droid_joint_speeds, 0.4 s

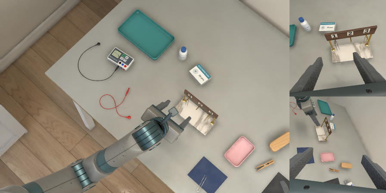R joints 15 54 24 141 -97 88 -20, 494 -339 319, 68 47 -56, 72 -56 41, 128. L joints 29 -7 -31 113 -8 -105 19, 652 -3 107, 64 -8 -76, -16 -99 -4, 80. Torso joints 705. Camera 219 -140 1546, 28 17 -94, 51 -86 -1

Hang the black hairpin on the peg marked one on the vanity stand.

[0.00, 0.00, -0.01, 0.00, 0.00, 0.00, 0.00, 0.00, -0.06, 0.02, -0.07, 0.22, -0.09, -0.06, 0.00, 0.00, 0.000]
